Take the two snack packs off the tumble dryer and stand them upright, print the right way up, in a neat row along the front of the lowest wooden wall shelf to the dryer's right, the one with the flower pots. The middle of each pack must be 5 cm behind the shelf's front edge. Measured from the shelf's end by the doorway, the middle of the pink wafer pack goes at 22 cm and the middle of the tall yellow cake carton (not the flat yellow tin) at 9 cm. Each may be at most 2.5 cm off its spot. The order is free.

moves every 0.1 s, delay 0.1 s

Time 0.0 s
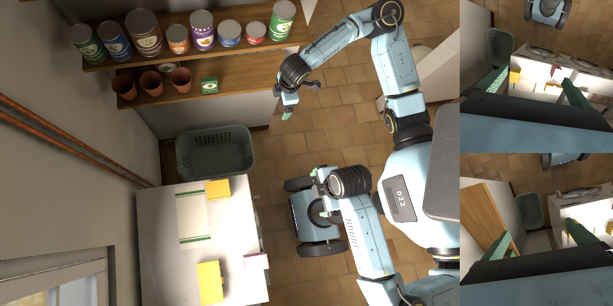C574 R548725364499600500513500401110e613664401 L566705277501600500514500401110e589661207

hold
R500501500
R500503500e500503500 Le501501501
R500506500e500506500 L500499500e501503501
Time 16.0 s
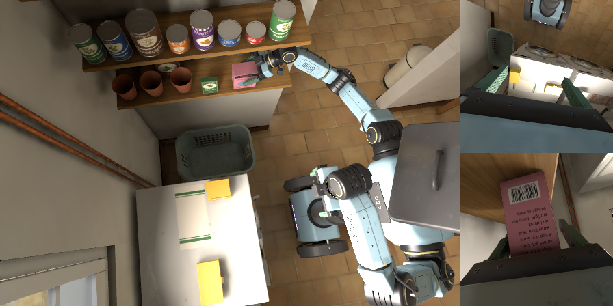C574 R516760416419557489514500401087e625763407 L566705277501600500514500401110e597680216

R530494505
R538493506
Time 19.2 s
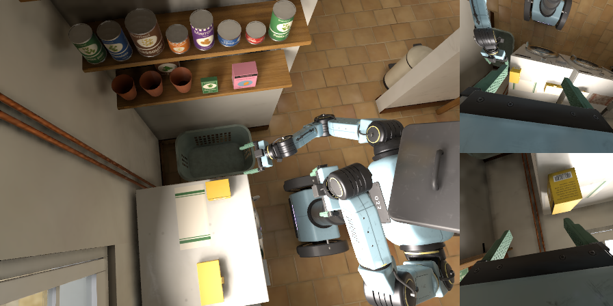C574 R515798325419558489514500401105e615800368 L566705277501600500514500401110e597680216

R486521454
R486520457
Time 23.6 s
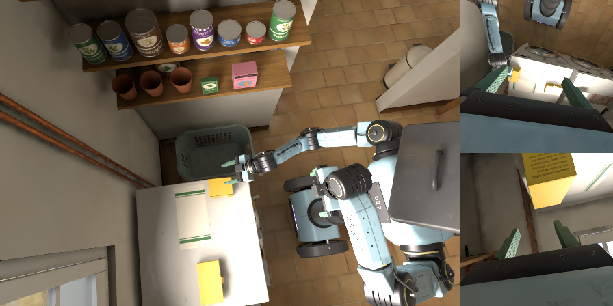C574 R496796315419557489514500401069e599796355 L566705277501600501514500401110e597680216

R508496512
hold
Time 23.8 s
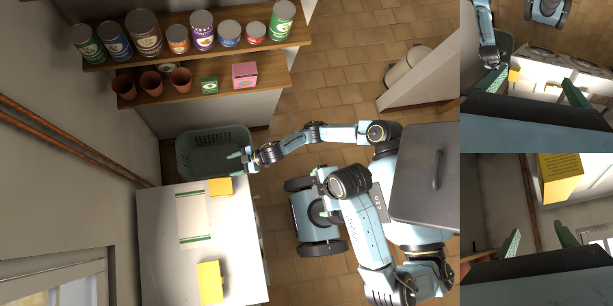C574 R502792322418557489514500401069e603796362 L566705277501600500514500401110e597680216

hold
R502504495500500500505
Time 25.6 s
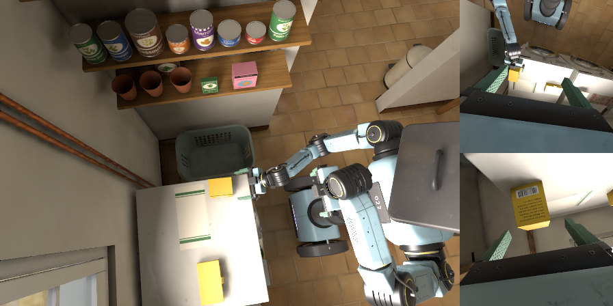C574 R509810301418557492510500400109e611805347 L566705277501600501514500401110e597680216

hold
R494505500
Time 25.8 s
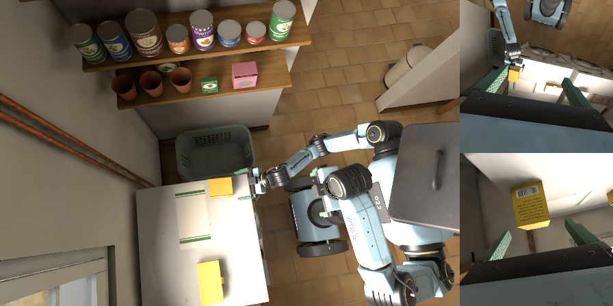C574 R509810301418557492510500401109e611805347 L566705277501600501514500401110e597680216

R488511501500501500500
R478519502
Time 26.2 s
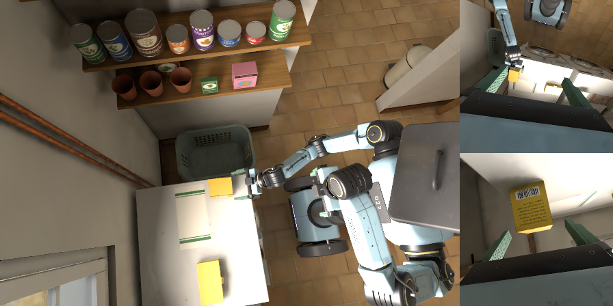C574 R504815302418557492509500400109e609804346 L566705277501600500514500401110e597680216

R469519498
R477513498
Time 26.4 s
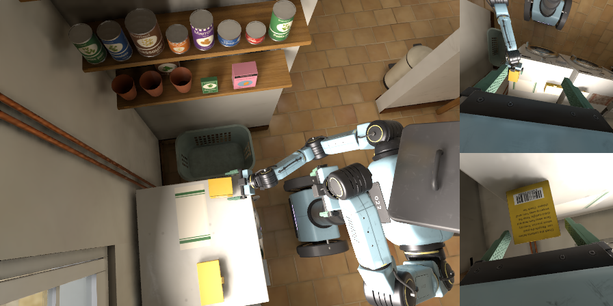C574 R496821302418557494508500400109e605802343 L566705277501600500514500401110e597680216

R485509499
R492504499
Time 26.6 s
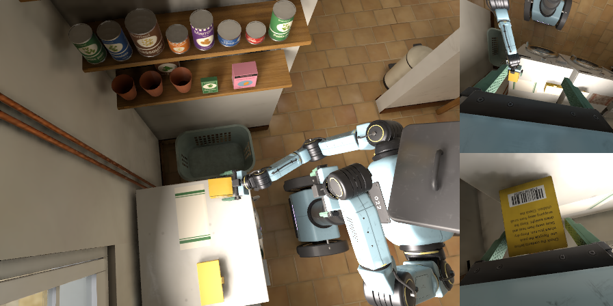C574 R491824302418557494508500400109e601800341 L566705277501600500514500401110e597680216

hold
hold
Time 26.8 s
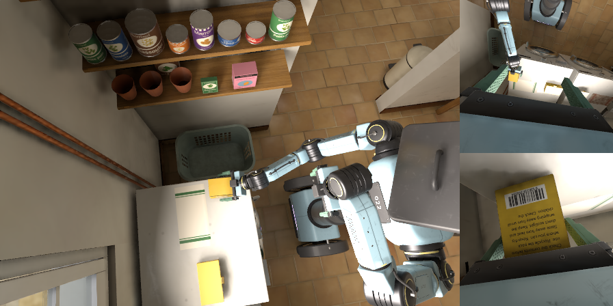C574 R489825302418557493508500400109e600800340 L566705277501600500514500401110e597680216

R501500500501500500460
hold
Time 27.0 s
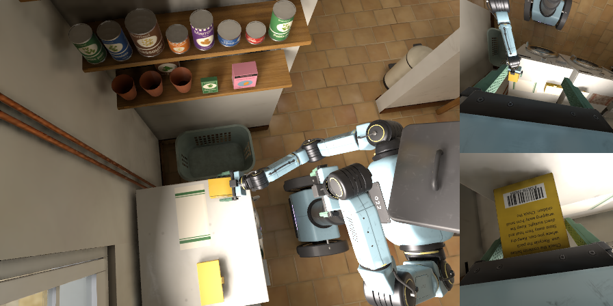C574 R489825301418557493508500400109e600800340 L566705277501600500514500401110e597680216

hold
hold
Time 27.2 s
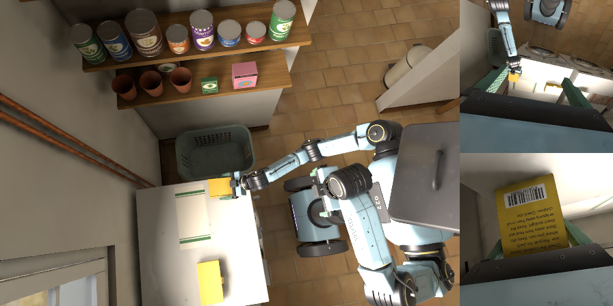C574 R489825301418557494508500400088e600800340 L566705277501600500514500401110e597680216

hold
hold
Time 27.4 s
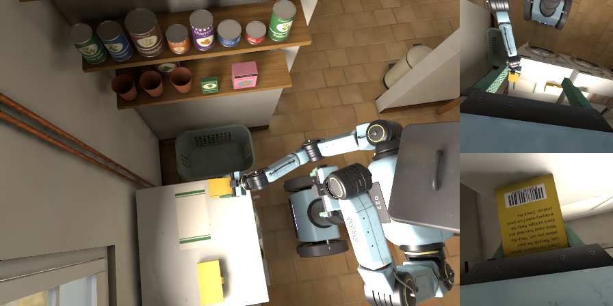C574 R489825301418557494508500400078e600800340 L566705277501600500514500401110e597680216

hold
hold
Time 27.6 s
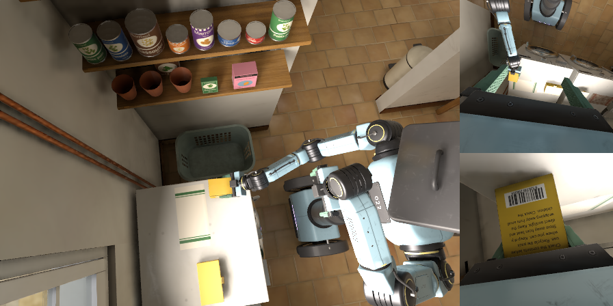C574 R489825301418557494508500400078e600800340 L566705277501600500514500401110e597680216

R500492501
R500482502
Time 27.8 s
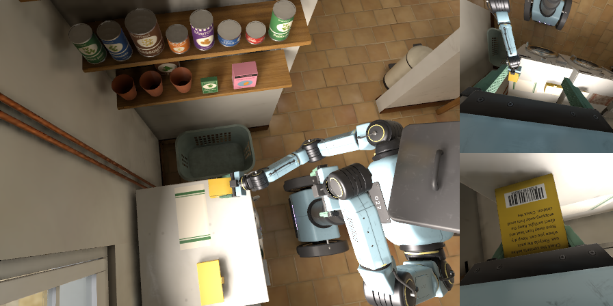C574 R489825301418557494508500400078e600800340 L566705277501600500514500401110e597680216

R499465503499499500500e492494510
R502454505e490492513
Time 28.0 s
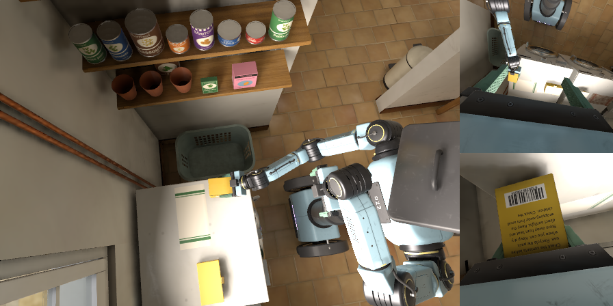C574 R489821302418558494508500400078e599799340 L566705277501600500514500401110e597680216

R508450513500498501500
R514455522
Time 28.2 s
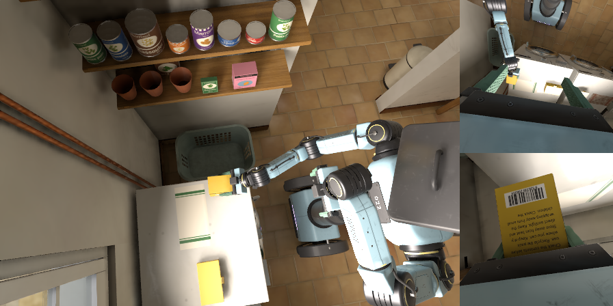C574 R489812303419558493508500400078e597798343 L566705277501600501514500401110e597680216

R521464532500499500500
R526472538500499500500
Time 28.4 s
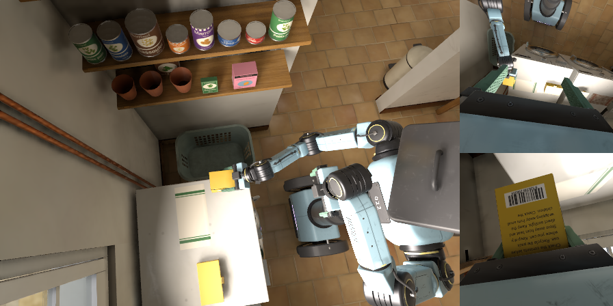C574 R493800309419557492510500401078e598797352 L566705277501600501514500401110e597680216

R529476541500498501500
R529478541
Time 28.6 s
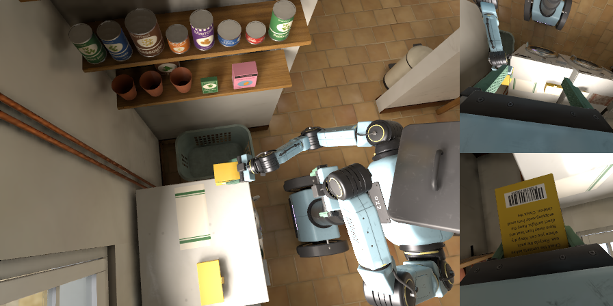C574 R498796316419558491511500401078e600797356 L566705277501600501514500401110e597680216

R529478541500499500500
R529478541500499500500
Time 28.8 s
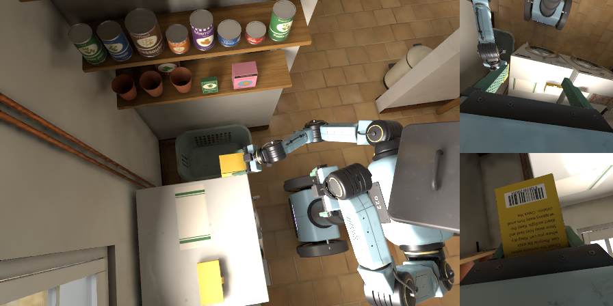C574 R505791324419557490512500401078e605797364 L566705277501600501514500401110e597680216

R529479541
R529479542500499500500
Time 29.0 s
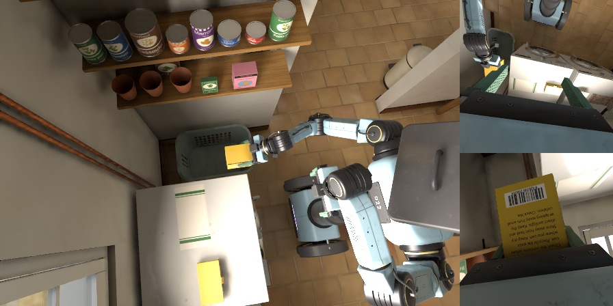C574 R513785335419558489513500401078e612794376 L566705277501600501514500401110e597680216

R529478542
R529478542
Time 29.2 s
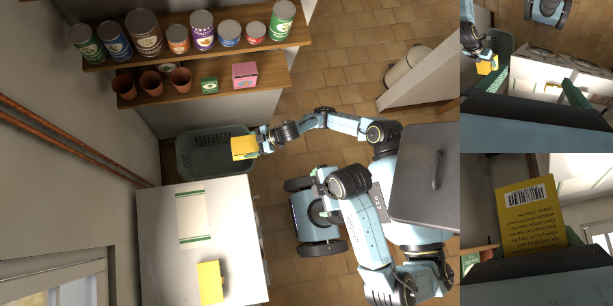C574 R519781344419558488514499401078e618791384 L566705277501600501514500401110e597680216

R529479542
R528479541
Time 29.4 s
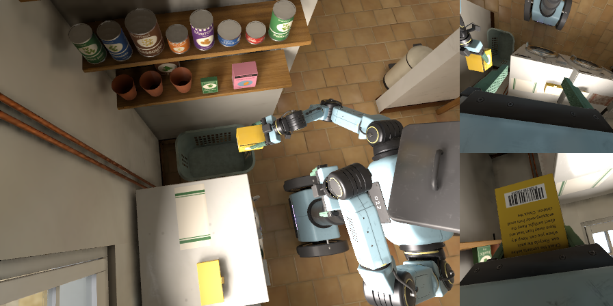C574 R524777351419558488514499401078e621790387 L566705277501600501514500401110e597680216

R528478542
R529478542
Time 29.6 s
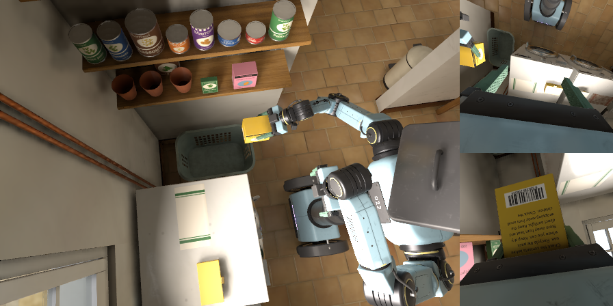C574 R531773360419558488514499401078e628787393 L566705277501600501514500401110e597680216

R529478542
R528479542501500501500
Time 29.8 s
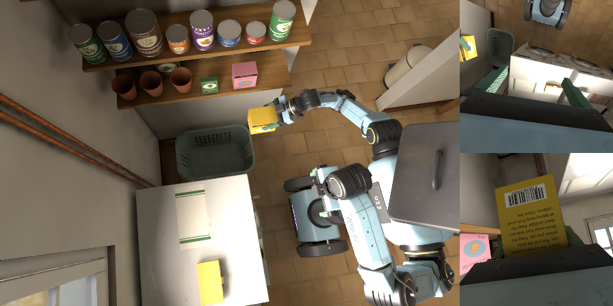C574 R537768369419558488514499401078e635785395 L566705277501600501514500401110e597680216

R528479541
R526480538
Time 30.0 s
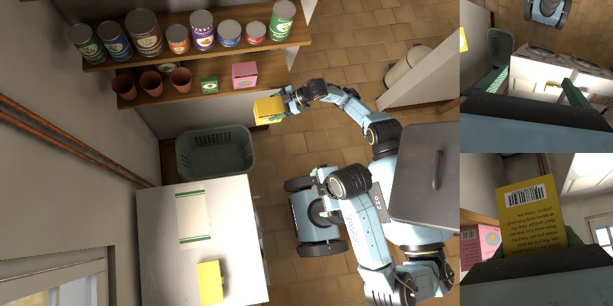C574 R543764378419557488515500401078e640785396 L566705277501600501514500401110e597680216

R520485530
R512491519
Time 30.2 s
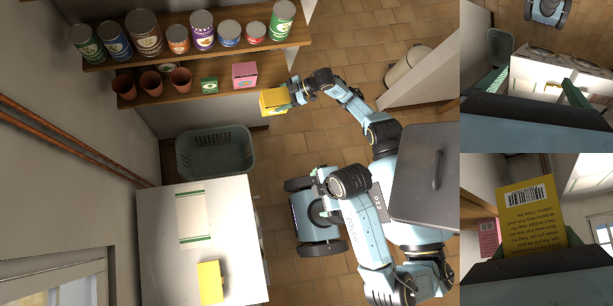C574 R551759388419557488515500401078e644784397 L566705277501600501514500401110e597680216

R505495510
hold
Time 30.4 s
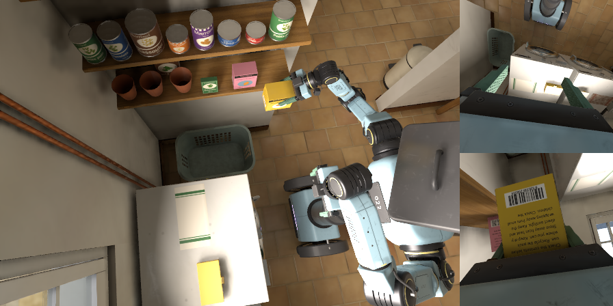C574 R553757391419557488514500401078e645784397 L566705277501600501514500401110e597680216

hold
R501499500
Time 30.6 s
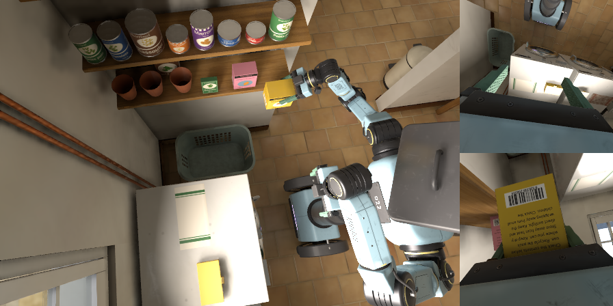C574 R553757391419557488514500401078e645784397 L566705277501600501514500401110e597680216

R501499501
R499499506
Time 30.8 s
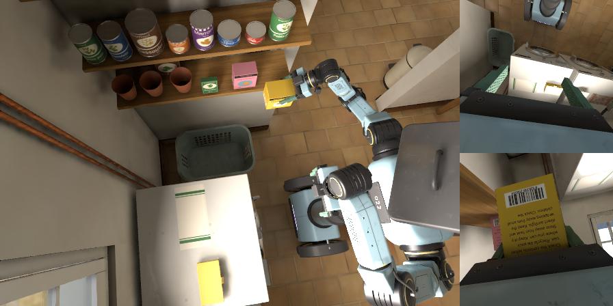C574 R553757391419557488514500401078e645784397 L566705277501600500514500401110e597680216

R497500514
R496500527
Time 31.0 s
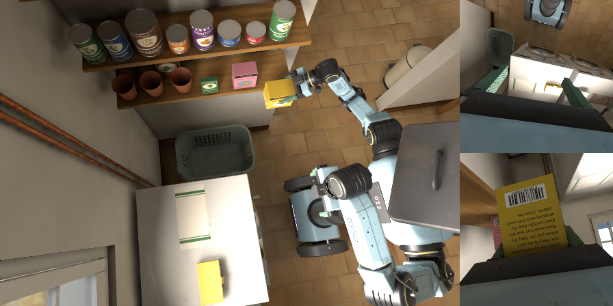C574 R553757392419557488514500401078e645784397 L566705277501600500514500401110e597680216

R495500538
R494500545
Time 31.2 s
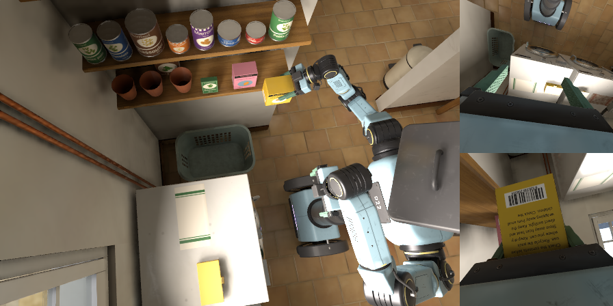C574 R552757398419557488514500401078e645783398 L566705277501600501514500401110e597680216

R493500545
R494501538
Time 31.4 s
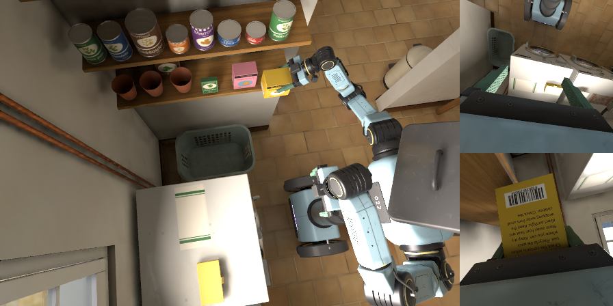C574 R551758408419557488515500401078e644781399 L566705277501600501514500401110e597680216

R496503527
R498506515
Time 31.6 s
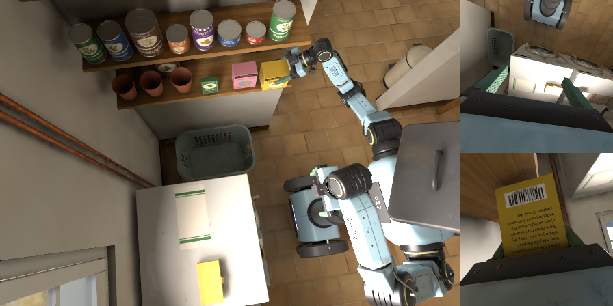C574 R549758416419557488515500401078e642779401 L566705277501600501514500401110e597680216

R500508506
hold
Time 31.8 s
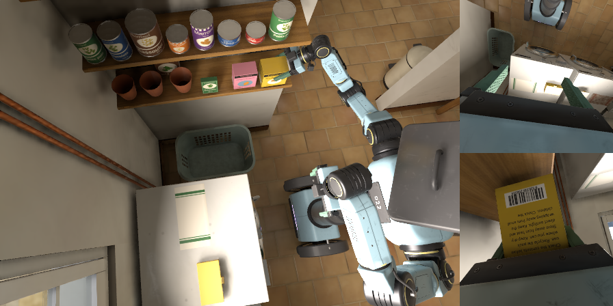C574 R549760420419557488514500401078e642779401 L566705277501600501514500401110e597680216

R500501500
hold
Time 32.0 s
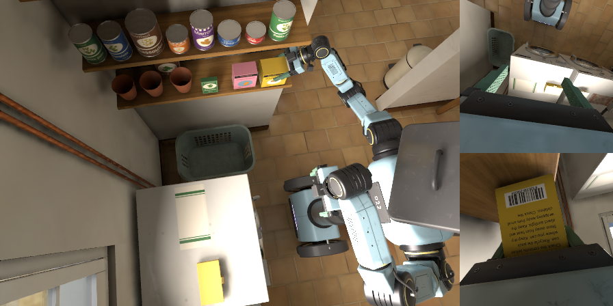C574 R549761421419557488514500401078e643780400 L566705277501600500514500401110e597680216

hold
hold
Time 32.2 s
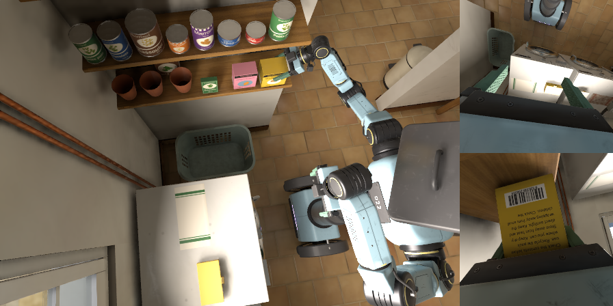C574 R549761421419557488514500401078e642779401 L566705277501600500514500401110e597680216

hold
R501499499
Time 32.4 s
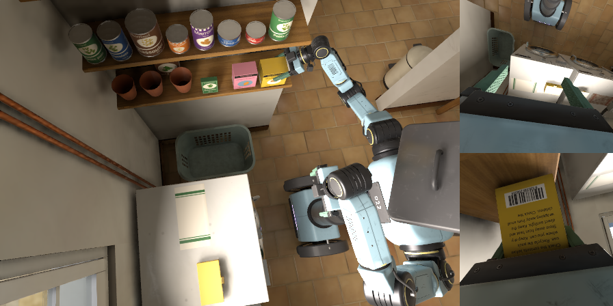C574 R549761421419557488514500401078e642779401 L566705277501600500514500401110e597680216

hold
hold
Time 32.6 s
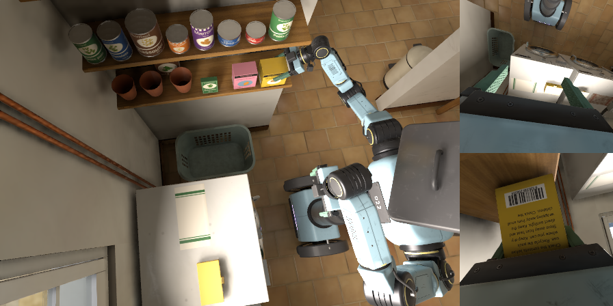C574 R549761420419557488514500401078e642779401 L566705277501600500514500401110e597680216

hold
R500501500
